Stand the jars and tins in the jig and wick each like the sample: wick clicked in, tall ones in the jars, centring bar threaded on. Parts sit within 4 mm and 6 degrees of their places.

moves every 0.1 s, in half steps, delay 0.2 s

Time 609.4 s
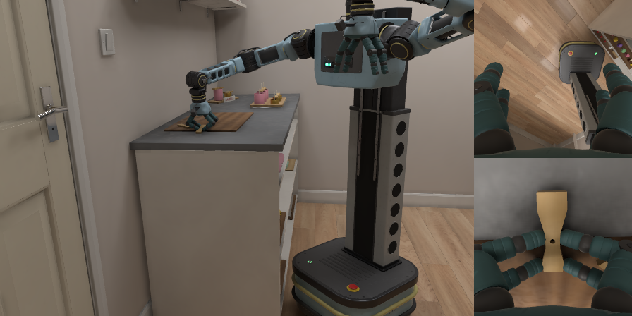C516 R465588672504598517403500523010t519487608i519513608m481518609r481483609e518520715 L586520530500600500446500584112t519566631i519434631m481434631r481566631e658486516

R500374502
R489368509496506502500
R478378520490512503500
R461406535482518505500
R450438544477522506500
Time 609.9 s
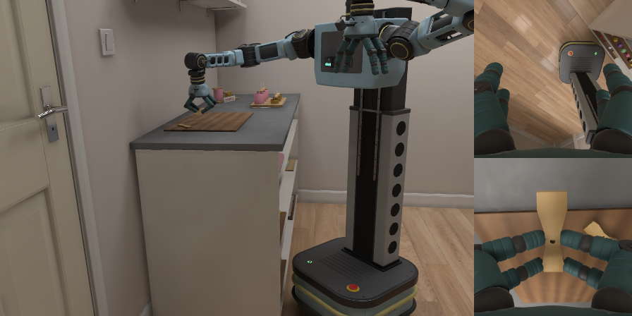C516 R464568673503599516403500523010t519487608i519513608m481518609r481483609e518514717 L586520530500600500446500584112t519566631i519434631m481434631r481566631e658486516

R452468542479522506500
R463484533483522507500
R478494520492530505500
R491498509496544504500
R500498502500562502500
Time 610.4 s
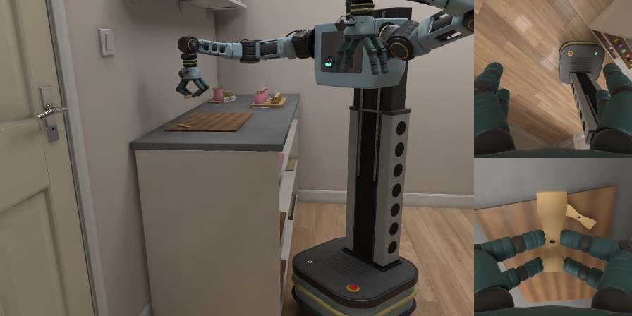C516 R455555680501600502407500537010t519487608i519513608m481518609r481483609e519511719 L586520530500600500446500584112t519566631i519434631m481434631r481566631e658486516

R502498500500574502500
R502498500500584502500
R502500500500590502500
R502500500500598502500
R502500500500602500500
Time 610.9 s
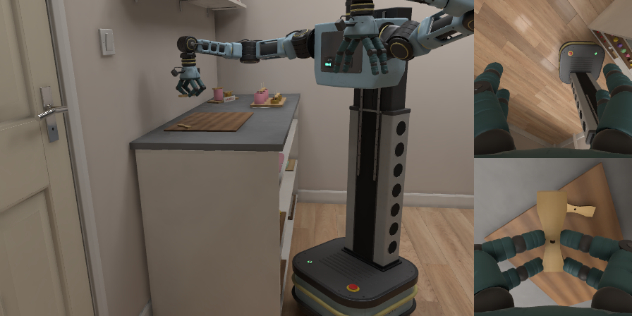C516 R454555681500600501426500567010t519487608i519513608m481518609r481483609e519511720 L586520530500600500446500584112t519566631i519434631m481434631r481566631e658486516

R502498500500606500500e498496498
R502498500500608500500
R502498500500608502500
R504498500500608502500
R504498500500604500500
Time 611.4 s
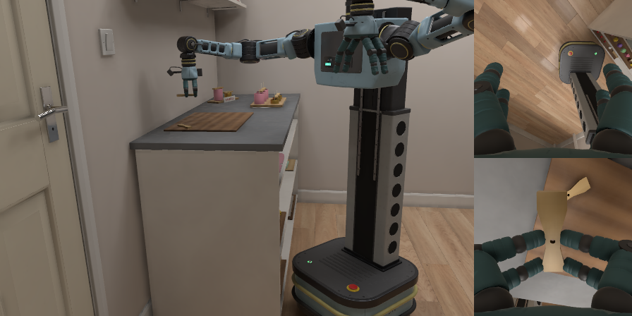C516 R454555681500600500496500600010t519487608i519513608m481518609r481483609e519510720 L586520530500600500446500584112t519566631i519434631m481434631r481566631e658486516

R504498500500600500500
R502500500500594500500
R502500500500588500500
R502498500500578500500
R502498500500566500500
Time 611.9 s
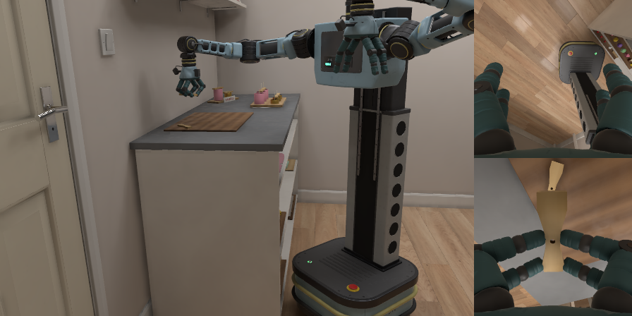C516 R454555681500600500558500581010t519487608i519513608m481518609r481483609e519511720 L586520530500600500446500584112t519566631i519434631m481434631r481566631e658486516

R502498500500544500500
R502498500500524500500
hold
hold
hold
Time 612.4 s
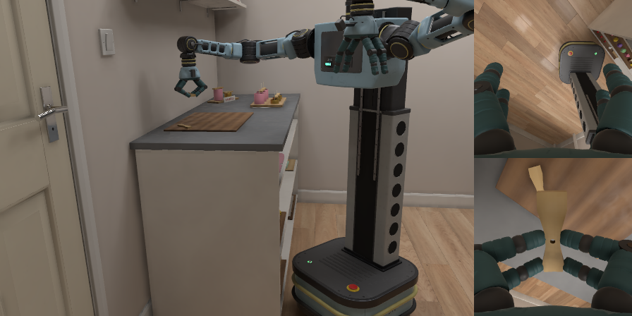C516 R454555681500600500590500544010t519487608i519513608m481518609r481483609e519511720 L586520530500600500446500584112t519566631i519434631m481434631r481566631e658486516

hold
hold
hold
R504498500
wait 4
B496498494
B490494482
B482489468
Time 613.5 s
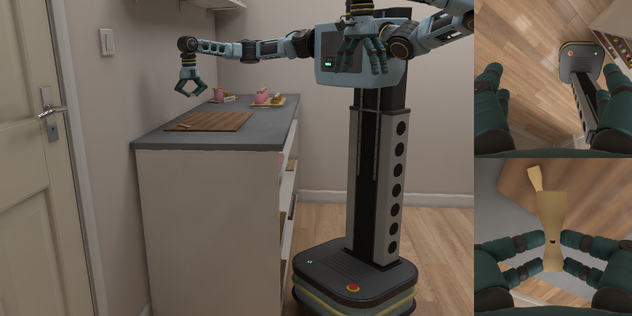C516 R454555681500600500590500543010t519487608i519513608m481518609r481483609e519511720 L586520530500600500446500584112t519566631i519434631m481434631r481566631e658486516

B475485455
B468482445
B462480435
B458478428
B455476423
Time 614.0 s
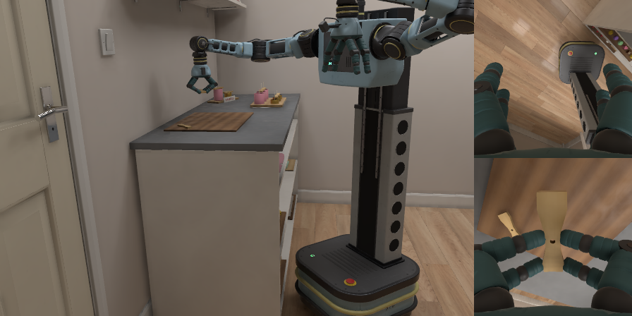C516 R464555706500600500594499533010t519487608i519513608m481518609r481483609e536511742 L579520542500600500455500589112t519566631i519434631m481434631r481566631e649486522

B454475421
B454475420
R502498498 B455476422
B458478427
B462480434
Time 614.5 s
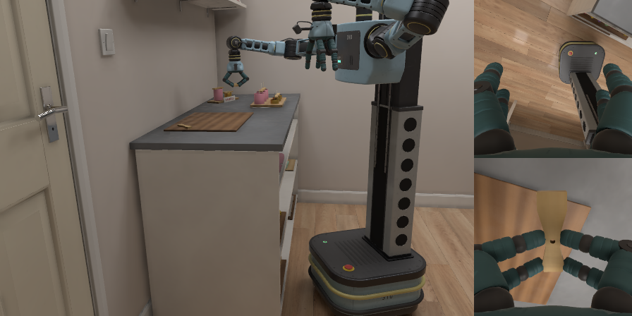C516 R506555772500600500600500504010t519487608i519513608m481518609r481483609e581511783 L569520583500600500483500599112t519566631i519434631m481434631r481566631e630486541

R500496494502500500500 B467482443
B473485454
B481489466
B489493479
hold
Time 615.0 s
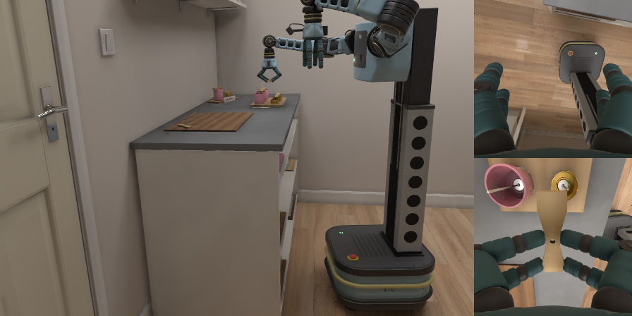C516 R551555812500600500598500482010t519487608i519513608m481518609r481483609e625511806 L569520613500600500506500600112t519566631i519434631m481434631r481566631e619486559

Ri500498500r500505497
hold
hold
hold
hold
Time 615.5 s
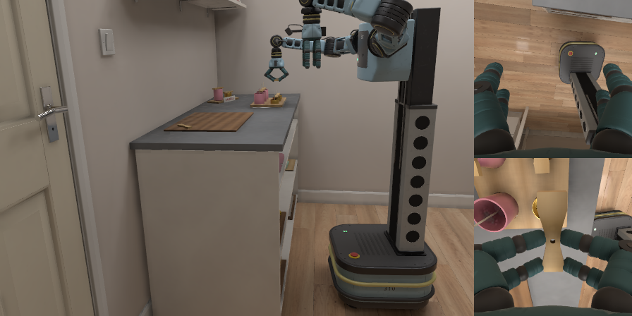C516 R558555818500600500598500478011t519487608i519513609m481518609r481483609e633511808 L569520618500600500509500600112t519566631i519434631m481434631r481566631e618486562

hold
hold
R494510500502500504500
R488524501501500508500i500497498
R482552501503500512500
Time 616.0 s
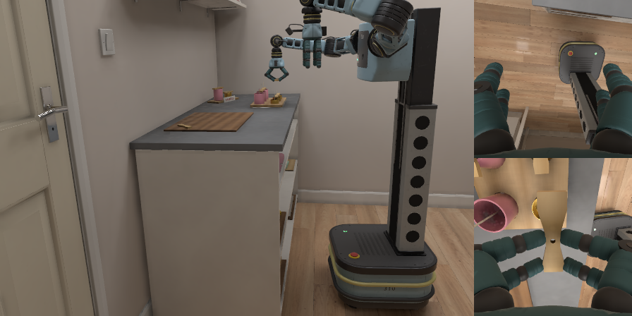C516 R558555818500600500598500478011t519487608i519513609m481518609r481483609e633511808 L569520618500600500509500600112t519566631i519434631m481434631r481566631e618486562

R478572500503500514500
R484578501503500512500
R492570501
R498554500
R502540498
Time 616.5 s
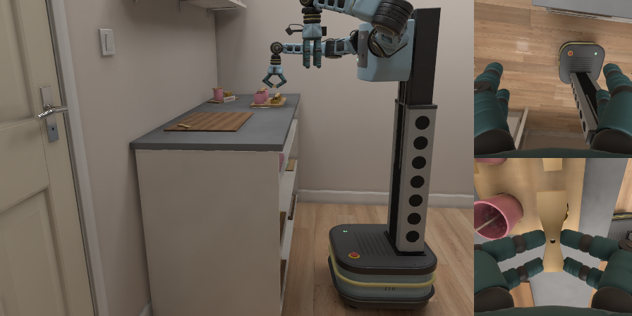C516 R554565818494600502597507478010t519487608i519513609m481518609r481483609e634513808 L569520618500600500509500600112t519566631i519434631m481434631r481566631e618486562

R502540498
R502544500
R502542500
R502532500
R502518498
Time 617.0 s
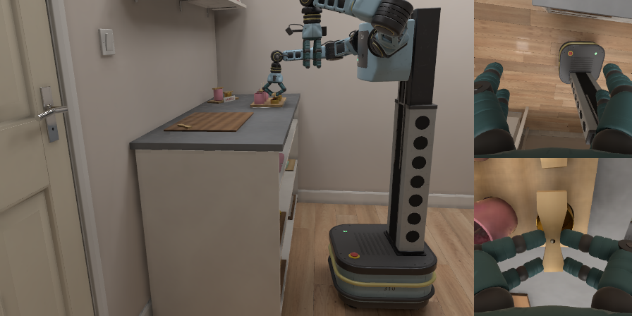C516 R554575818492600502597508478010t519487608i519513609m481518609r481483609e634515808 L569520618500600500509500600112t519566631i519434631m481434631r481566631e618486562

hold
hold
hold
Rt500501500i500498498m500496498r500503498
Ri500499499m500499499r500501499
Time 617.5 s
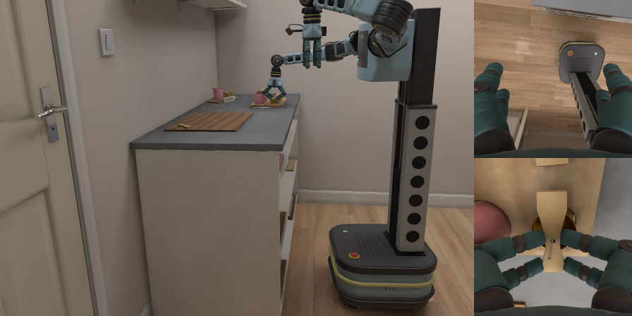C516 R554580818492600502597508478010t519487608i519513609m481518609r481483609e634517808 L569520618500600500509500600112t519566631i519434631m481434631r481566631e618486562

Rt500499500i500501500m500501500r500499500
Rt500497500i500503500m500503500r500497500
Rt500495500i500505500m500505500r500496500
Ri500504500m500504500
Rt500496500i500505500m500501500r500499500
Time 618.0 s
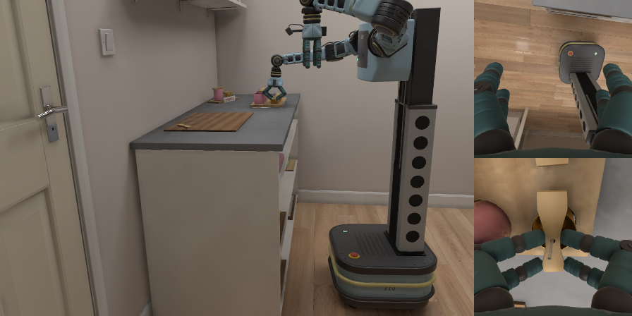C516 R554580818492600502597508478012t519486609i519514609m481519609r481481609e634517808 L569520618500600500509500600112t519566631i519434631m481434631r481566631e618486562

Ri500503500m500499500r500501500
Rm500498500
hold
R502496500
R502486500
R502472498
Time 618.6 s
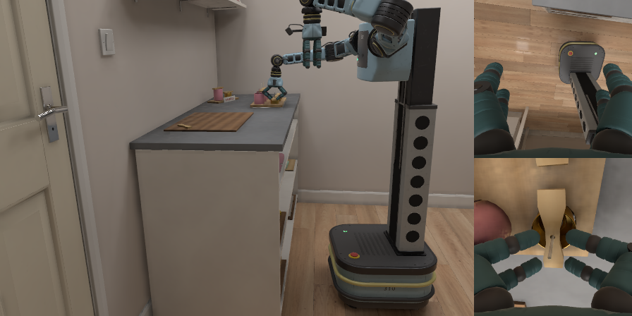C516 R554580818492600502597508478024t519480609i519520609m481521609r481479609e634517808 L569520618500600500509500600112t519566631i519434631m481434631r481566631e618486562

R502442498
R502416498
R500394498500498500500
R498390496500494498500
R494408496500488496500
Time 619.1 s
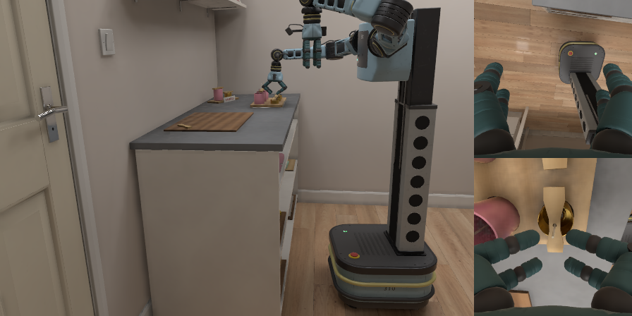C516 R554570818492600502597509478024t519480609i519520609m481521609r481480609e634515808 L569520618500600500509500600112t519566631i519434631m481434631r481566631e618486562

R489434493499480492500
R481464490499472490500
R477482490499466488500
R479494490499468488500
R485496493499474492500
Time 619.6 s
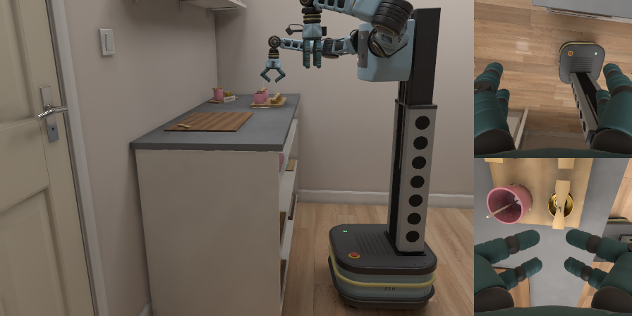C516 R551555817496600501599505490024t519480609i519520609m481520609r481480609e630512807 L569520618500600500509500600112t519566631i519434631m481434631r481566631e618486562

hold
R498498498
hold
hold
hold
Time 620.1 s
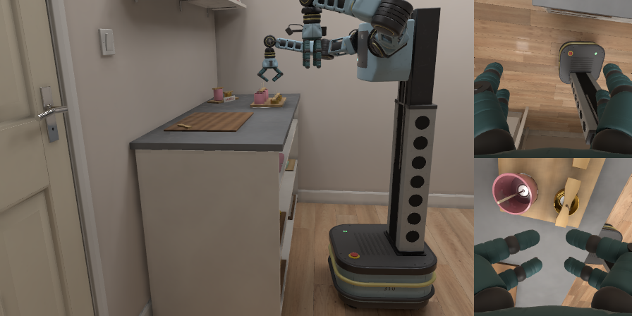C516 R549555816500600500600500504024t519480609i519520609m481520609r481480609e623513805 L569520618500600500509500600112t519566631i519434631m481434631r481566631e618486562

hold
B504502507
B511504518
B519507532
R496500496502500498500 B525511544
B532514555
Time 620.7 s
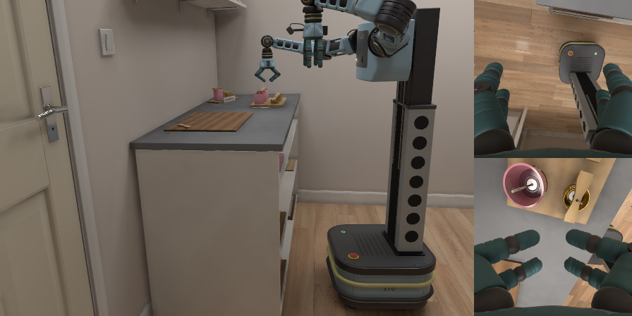C516 R542555812500600500600500508024t519480609i519520609m481520609r481480609e619513803 L569520615500600500506500600112t519566631i519434631m481434631r481566631e618486561

B537517565
R502496496 B541519572
B544521577
B545521579
B545521580
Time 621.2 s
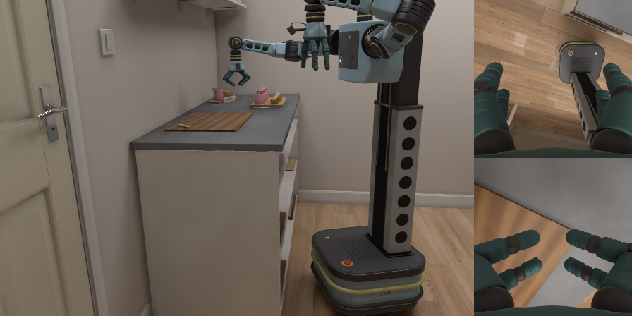C516 R497555774500600501596499529024t519480609i519520609m481520609r481480609e578513785 L567520588500600500484500599112t519566631i519434631m481434631r481566631e627486548

B544520577
B541519572
B537517565
B532514556
B526511545
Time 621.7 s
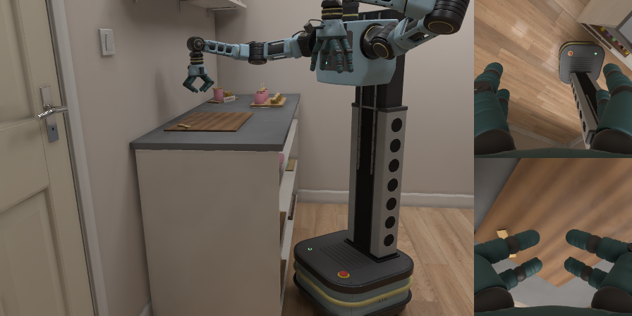C516 R456555716500600501584499554024t519480609i519520609m481520609r481480609e530513748 L574520555500600500458500591112t519566631i519434631m481434631r481566631e643486533

B519508533
B511505519
hold
hold
hold
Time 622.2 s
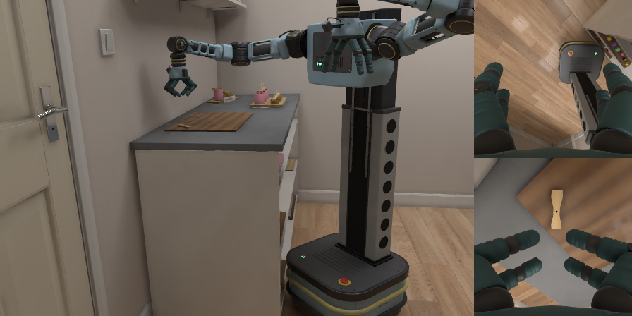C516 R443555685500600501577499564024t519480609i519520609m481520609r481480609e509513723 L580520541500600500446500584112t519566631i519434631m481434631r481566631e653486527

hold
hold
hold
hold
hold
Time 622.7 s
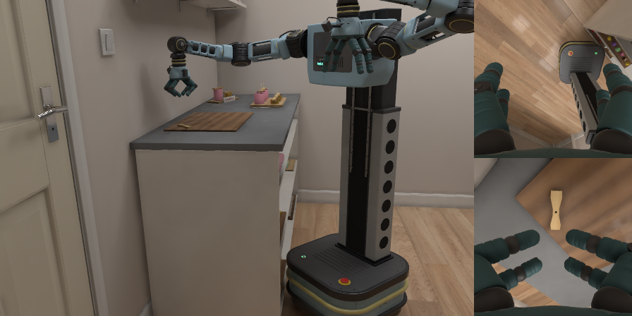C516 R443555686500600501577499564024t519480609i519520609m481520609r481480609e509513722 L580520541500600500447500585112t519566631i519434631m481434631r481566631e652486527

hold
hold
hold
R502510502
R504524504
R506550506500502500500
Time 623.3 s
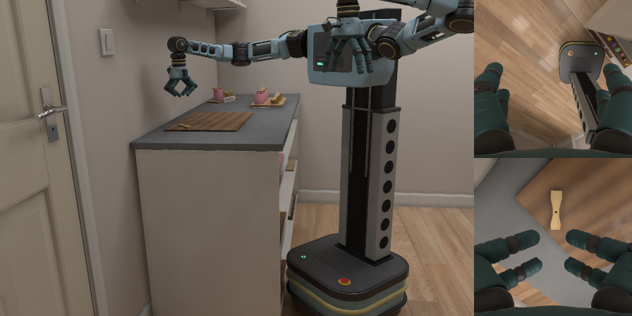C516 R443555686500600501577500564024t519480609i519520609m481520609r481480609e509513722 L580520541500600500447500585112t519566631i519434631m481434631r481566631e652486527

R506576506
R505598508498504500500
R505610508
R506612506
R506604504
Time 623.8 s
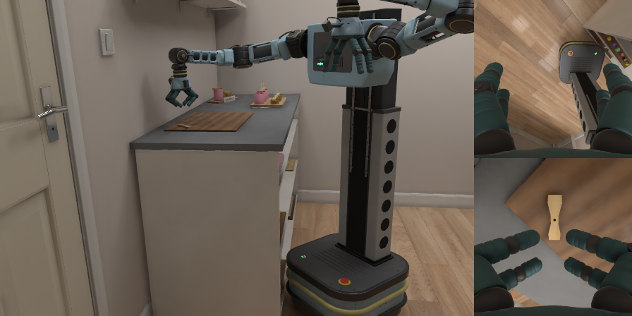C516 R443568687500600501577499563024t519480609i519520609m481520609r481480609e510516724 L580520541500600500447500585112t519566631i519434631m481434631r481566631e652486527

R504582502
R504556502
R502530500
hold
R502502500
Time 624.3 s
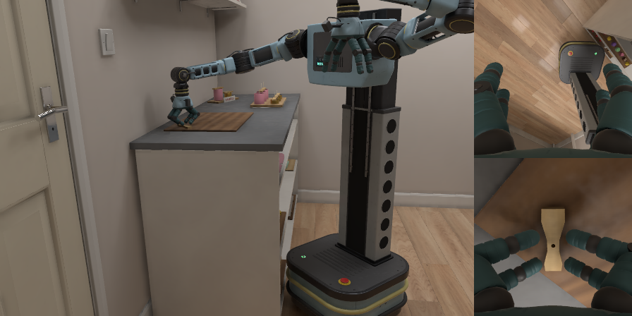C516 R444586688501600500578499563024t519480609i519520609m481520609r481480609e511521723 L580520541500600500447500585112t519566631i519434631m481434631r481566631e652486527

hold
hold
Rt500505500i500495500m500495500r500505500
hold
Ri500495500m500495500r500505500
Rt500501500i500499500m500499500r500501500
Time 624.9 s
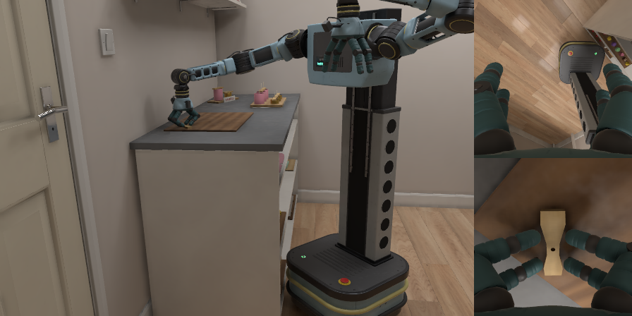C516 R444587688500600500578500563020t519482609i519518609m481519609r481482609e511522723 L580520541500600500447500585112t519566631i519434631m481434631r481566631e652486527

Rt500503499i500496498m500495498r500504498
Rt500503500i500497500m500497500r500502500
Rt500502499i500495498m500495498r500504498
Rt500501499
Rt500503498i500495497m500496497r500505497
Rm500495497r500506497
Rt500504498i500494497
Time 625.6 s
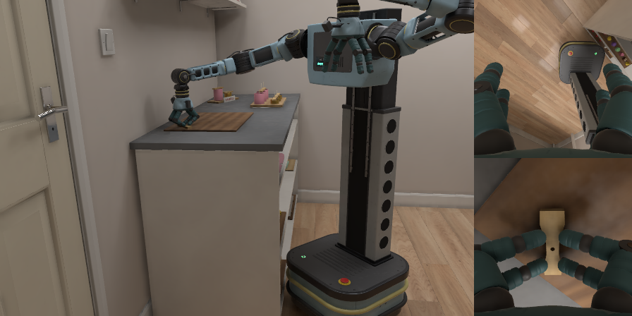C516 R444587688500600500578500563011t519486608i519513608m481513609r481486608e511522723 L580520541500600500447500585112t519566631i519434631m481434631r481566631e652486527

R502498500i500494496m500494496r500507496
R502492500
R502482500r500506497
R502478498500492500500i500495497m500495497
R504482498500484500500
R504490494500472500500t500503498
R505496492500460500500r500505497
R507498493500454500500
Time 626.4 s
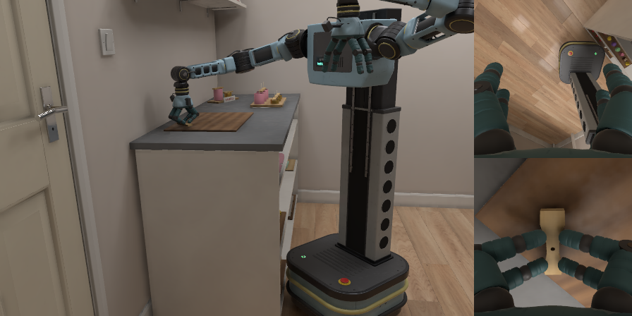C516 R444584687500600500575500567011t519486608i519513609m481513609r481486609e511521723 L580520541500600500447500585112t519566631i519434631m481434631r481566631e652486527

R507498493500450500500m500496497
R507498493500448500500i500496497
R507498491500448500500
R507498491500448500500
R507498491500450500500
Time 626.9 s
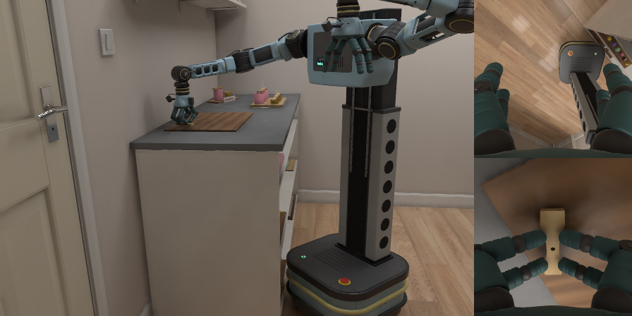C516 R445584686500600500552500586011t519486608i519513609m481513609r481486609e511521723 L580520541500600500447500585112t519566631i519434631m481434631r481566631e652486527

R507498491498450500500
R507498491498450500500
R507498491500448500500
R505500490500448500500
R505500490500448500500
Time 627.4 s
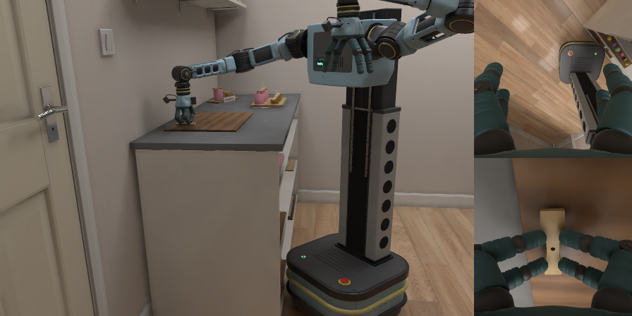C516 R446584684500600500514500599011t519486608i519514609m481513609r481486609e511521723 L580520541500600500447500585112t519566631i519434631m481434631r481566631e652486527

R507498491500450500500
R507498491500450500500
R507498493500448500500
R507498493498448500500
R507498491498448500500
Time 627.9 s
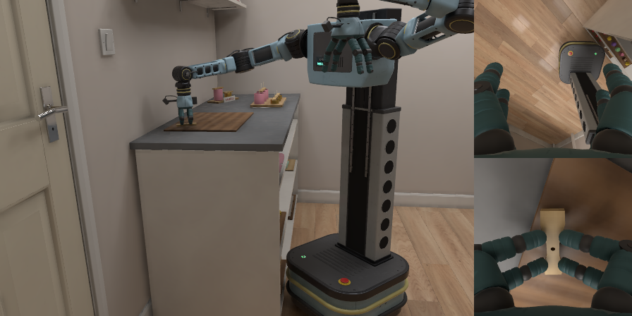C516 R447584682500600500477500597011t519486608i519514609m481513609r481486609e511521723 L580520541500600500447500585112t519566631i519434631m481434631r481566631e652486527

R507498491500450500500
R507498491500450500500
R507500493500448500500
R507500493500448500500
R507500491500448500500
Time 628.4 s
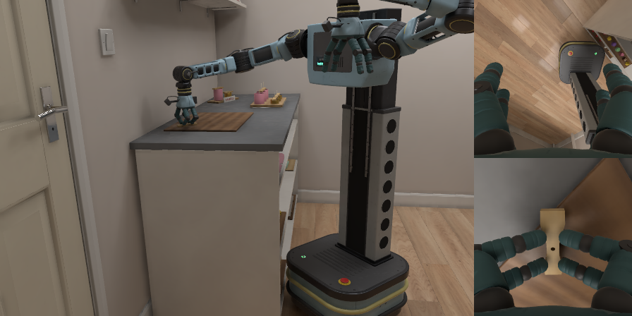C516 R448584680500600500444500583011t519486608i519514609m481513609r481486609e511521722 L580520541500600500447500585112t519566631i519434631m481434631r481566631e652486527

R505498490500450500500
R505498490500450500500
R505498490498450500500
R507498491498448500500
R507498491500448500500
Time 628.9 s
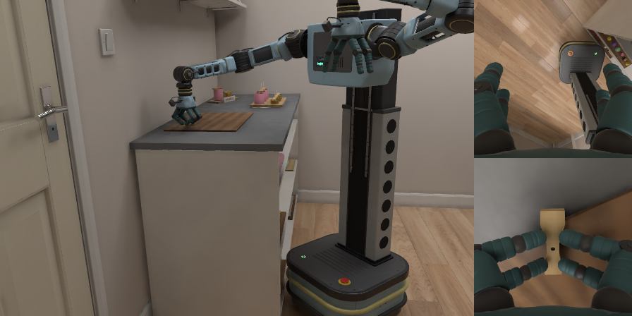C516 R448584678500600500420500560011t519486608i519514609m481513609r481486609e511521722 L580520541500600500447500585112t519566631i519434631m481434631r481566631e652486527

R505500486504454498500
R502502478512464495500t500502499i500496498
R498504472521476494500
R496504470527486494500
R496506474522494496500
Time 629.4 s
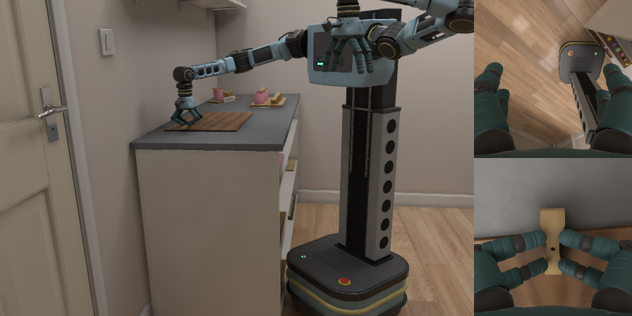C516 R449585675502600504404501528011t519486608i519514609m481513609r481487609e510521720 L580520542500600500447500585112t519566631i519434631m481434631r481566631e652486527

R499514484516498497500
R501516492
hold
hold
hold
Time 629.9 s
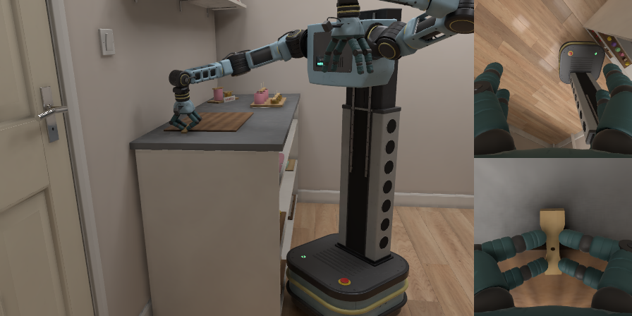C516 R448587671504599516403500523011t519486609i519513609m481513609r481487609e506523710 L580520541500600500447500585112t519566631i519434631m481434631r481566631e652486527

hold
Rt500502499i500497498m500497498r500504497
Rt500501500i500499499m500499499r500501499
R502498502t500499500i500501500m500501500r500499500
Rt500496500i500503500m500503500r500496500
Rt500494500i500506500m500506500r500494500
Rt500493500i500508500m500508500r500493500
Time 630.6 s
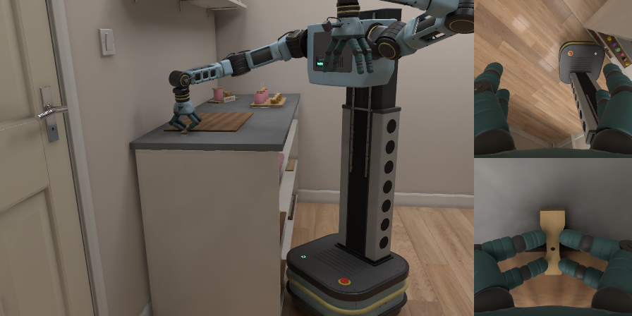C516 R448587671504599516403500523012t519486609i519514609m481514609r481486609e506523709 L580520541500600500447500585112t519566631i519434631m481434631r481566631e652486527

hold
hold
R502500502r500498500
R503502508
R507506519
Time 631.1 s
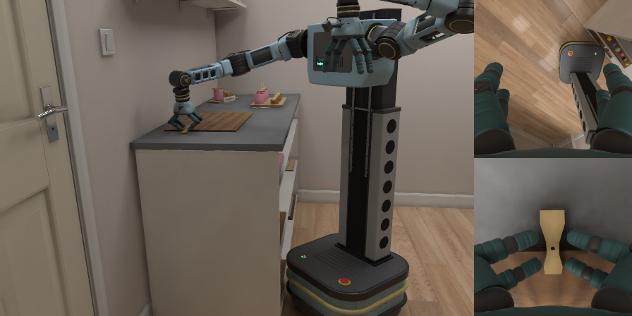C516 R448587671504599516403500523027t519478609i519522609m481522609r481479609e506523709 L580520541500600500447500585112t519566631i519434631m481434631r481566631e652486527

R508508525
R508508527
R506506521
hold
hold
